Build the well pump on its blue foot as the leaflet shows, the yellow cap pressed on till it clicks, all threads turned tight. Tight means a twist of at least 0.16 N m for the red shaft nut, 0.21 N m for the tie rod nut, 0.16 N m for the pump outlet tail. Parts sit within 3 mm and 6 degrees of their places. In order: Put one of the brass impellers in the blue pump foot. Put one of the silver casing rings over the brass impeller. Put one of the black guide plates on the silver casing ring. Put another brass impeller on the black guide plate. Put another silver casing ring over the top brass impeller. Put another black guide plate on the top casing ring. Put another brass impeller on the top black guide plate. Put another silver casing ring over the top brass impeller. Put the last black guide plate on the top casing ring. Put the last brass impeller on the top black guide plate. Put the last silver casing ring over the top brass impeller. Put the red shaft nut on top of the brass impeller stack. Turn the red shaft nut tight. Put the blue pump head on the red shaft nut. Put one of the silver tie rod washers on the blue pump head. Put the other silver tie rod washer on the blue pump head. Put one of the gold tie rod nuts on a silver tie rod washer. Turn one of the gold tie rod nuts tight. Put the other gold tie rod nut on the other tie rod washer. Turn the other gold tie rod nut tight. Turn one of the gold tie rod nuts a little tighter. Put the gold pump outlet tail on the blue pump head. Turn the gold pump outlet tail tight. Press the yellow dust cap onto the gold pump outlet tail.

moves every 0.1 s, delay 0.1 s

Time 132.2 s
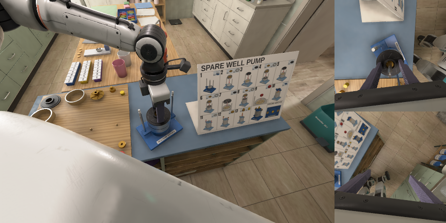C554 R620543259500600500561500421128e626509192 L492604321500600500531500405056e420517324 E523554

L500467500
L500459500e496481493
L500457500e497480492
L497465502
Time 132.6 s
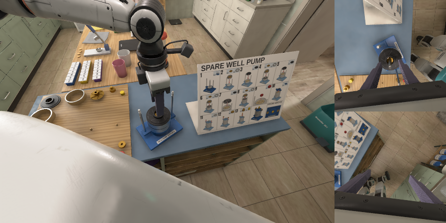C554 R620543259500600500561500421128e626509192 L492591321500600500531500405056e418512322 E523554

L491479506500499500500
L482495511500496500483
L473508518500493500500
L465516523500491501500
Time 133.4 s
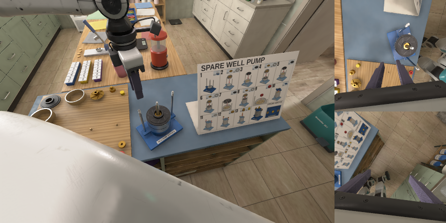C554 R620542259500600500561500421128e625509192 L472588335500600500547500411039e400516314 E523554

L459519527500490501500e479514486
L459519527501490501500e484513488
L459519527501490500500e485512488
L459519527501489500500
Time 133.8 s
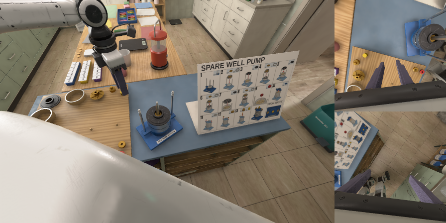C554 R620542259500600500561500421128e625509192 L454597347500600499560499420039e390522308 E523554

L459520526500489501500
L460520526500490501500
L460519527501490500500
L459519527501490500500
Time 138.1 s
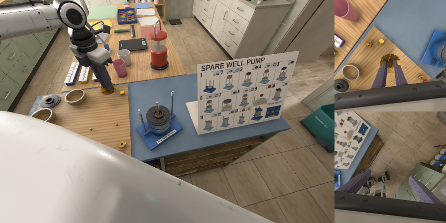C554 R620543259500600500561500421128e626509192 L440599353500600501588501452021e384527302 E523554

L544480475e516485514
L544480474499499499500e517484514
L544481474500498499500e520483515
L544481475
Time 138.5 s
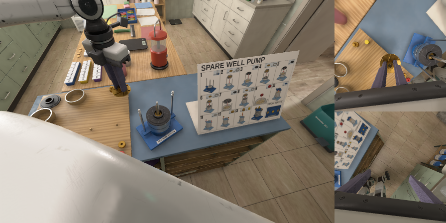C554 R620542259500600500561500421128e625509192 L459590341500600500589500454021e390521308 E523554

L544480475499499500500
L544480475499498499500
L543480475500498499500e532479513
L540481477e534479511
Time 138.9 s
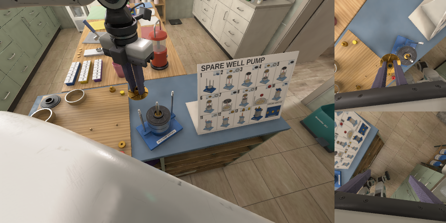C554 R620543259500600500561500421128e625509192 L478581330500600500590500457021e402513315 E523554

L536484479500499500500e531482509
L526489485e524488506
L516493492499499499500e513494503
L507496496e505498501
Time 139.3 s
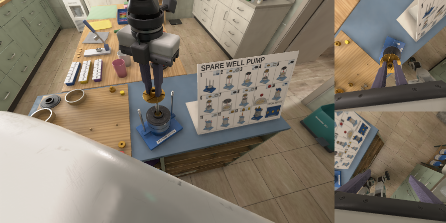C554 R620543259500600500561500421128e625509192 L491575322499600501591501458021e416505319 E523554

Le501499500
hold
hold
L500505501
L500512501
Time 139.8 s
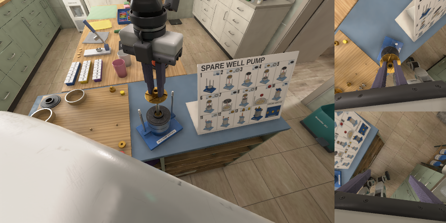C554 R620543259500600500561500421128e625509192 L492575321500600500591500458021e417504319 E523554

L500524500
L500533500
L500537501
L500536500e503512505
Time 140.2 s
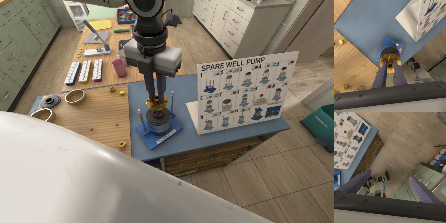C554 R620543259500600500561500421128e626509192 L493585322500600500591500458021e418509321 E523554

L500528500
L500519500501500500500
L500513499
L500509500
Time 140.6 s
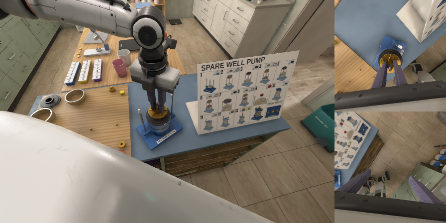C554 R620542259500600500561500421128e625509192 L492597322500600500591500458021e419513323 E523554

hold
L500501500
hold
hold
L500500500
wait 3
L500500500500500500516
hold
hold
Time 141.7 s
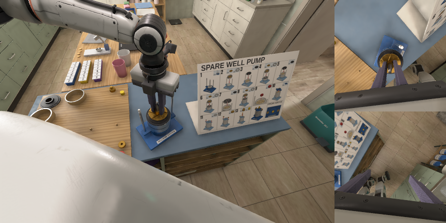C554 R620542259500600500561500421128e625509192 L492600322500600500591500458021e420514323 E523554

hold
hold
hold
L500498500
L500492500
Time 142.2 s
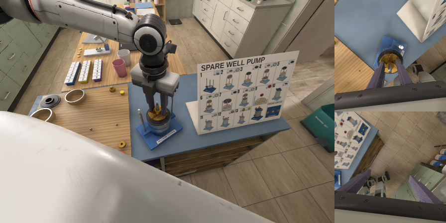C554 R620542259500600500561500421128e625509192 L492600322500600500591500458037e420514323 E523554

L500482500
L500469500
L500461500
L499462501
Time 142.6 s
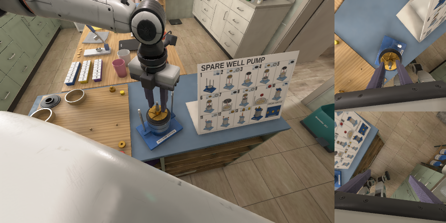C554 R620542259500600500561500421128e625509192 L492592322500600500591500458037e418511322 E523554

L494472505
L484488513e485498493
L474501521500500500540e477506492
L465508527500500500540e471513490
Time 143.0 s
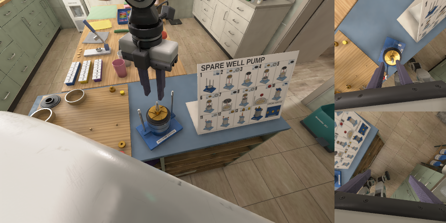C554 R620542259500600500561500421128e625509192 L489580324500600500591500458037e414508319 E523554

L459512530500500500540e469516488
L457514530500500500540e470518487
L456515529500500501540e472516486
L455515528500500501535e475514485
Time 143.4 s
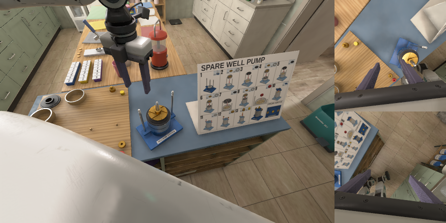C554 R620542259500600500561500421128e625509192 L473584337501600500591499458077e401515314 E523554

L455515527
L455517526
L454518524
L454519522
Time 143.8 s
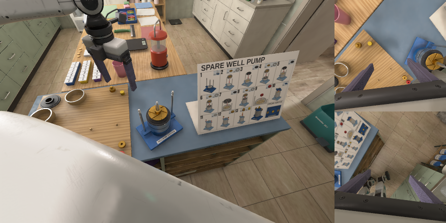C554 R620542259500600500561500421128e625509192 L453591349500600499591499458112e390521308 E523554

L454520520
L453520518
L452519517
L451519516
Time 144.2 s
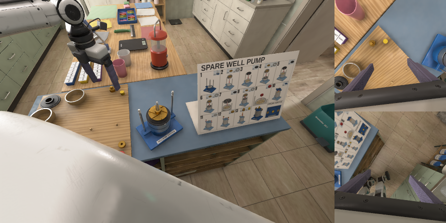C554 R620542259500600500561500421128e625509192 L432600358500600499591499458112e383528302 E523554

L451518514
L451518513e494503490
L450518512
L450517511
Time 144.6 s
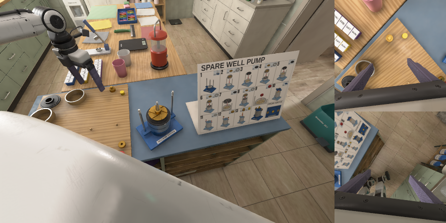C554 R620542259500600500561500421128e625509192 L411608365500600499591499458112e380531298 E523554

L450517508
L454515507
L461512506
L473508504
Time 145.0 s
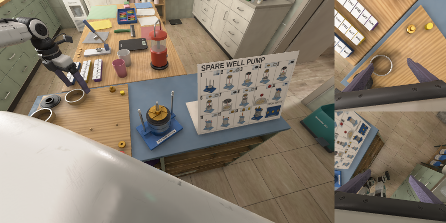C554 R620542259500600500561500421128e626509192 L389616369501600499591499458112e379532297 E523554

L485505503
L494502501
hold
hold
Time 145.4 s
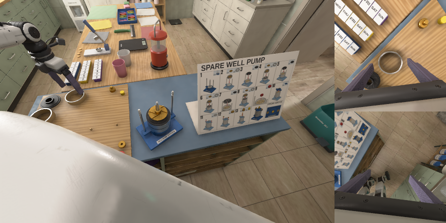C554 R620542259500600500561500421128e625509192 L381618371500600500591500458112e380533298 E523554

L499506497
L498514494
L498521495
L498523497
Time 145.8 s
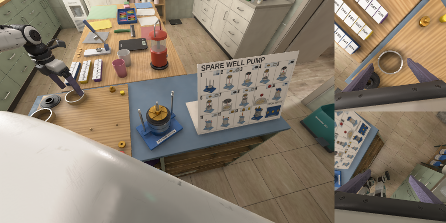C554 R620542259500600500561500421128e625509192 L381621369500600500591500458112e379534297 E523554

L499519499
L500512499
L500505500
hold
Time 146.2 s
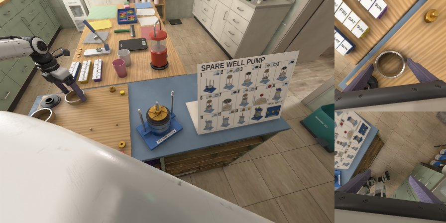C554 R620542259500600500561500421128e625509192 L380629368500600500591500458112e380535298 E523554

hold
L500500500500500500474
hold
hold
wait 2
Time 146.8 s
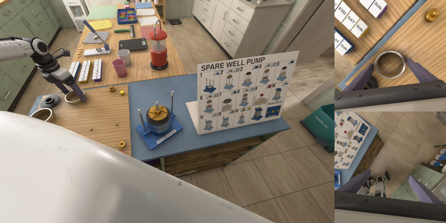C554 R620542259500600500561500421128e625509192 L380629369500600500591500458107e380535299 E523554

hold
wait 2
L500494500
L501485500
L502472500
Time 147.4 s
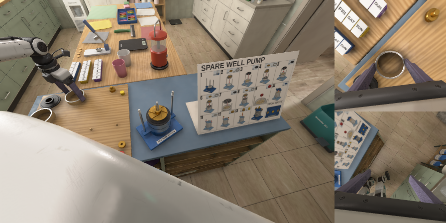C554 R620542259500600500561500421128e626509192 L380629368500600500591500458095e380535298 E523554

L506463499
L518464498
L532472497
L543478495500500500500
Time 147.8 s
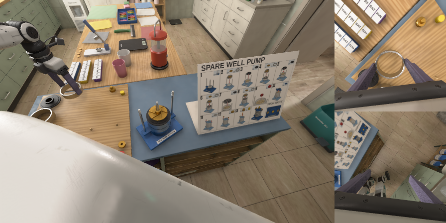C554 R620542259500600500561500421128e626509192 L384615368500600500591500458095e378534294 E523554

L549481492
L550482489
L550483487
L549482486
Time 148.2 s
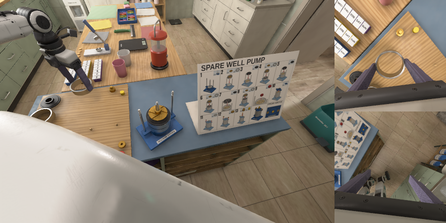C554 R620542259500600500561500421128e625509192 L404607364499600501591501458095e377533294 E523554

L548481484e505494506
L547481481e506491507
L546480478
L544480476
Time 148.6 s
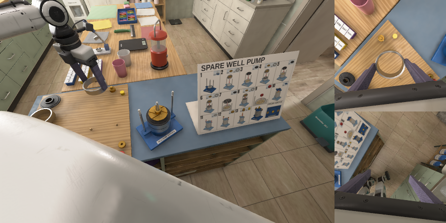C554 R620542259500600500561500421128e626509192 L425599357499600501591501458095e380530297 E523554

L543481475
L544481474
L544481475
L545482475e517485517
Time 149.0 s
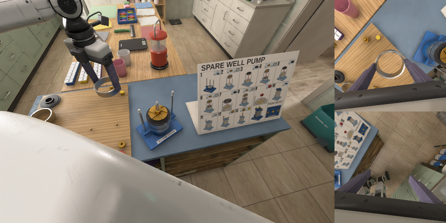C554 R620542259500600500561500421128e626509192 L444590346499600501591501458095e384527302 E523554

L545483475e520483518
L546484476e525482520
L547484478e530481521
L547486478e533480520
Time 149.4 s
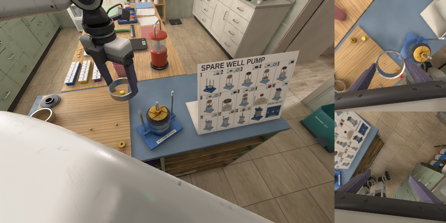C554 R620542259500600500561500421128e626509192 L464583335499600500591501458095e393519310 E523554

L547487479e535480518
L544488481
L540490483
L529493488
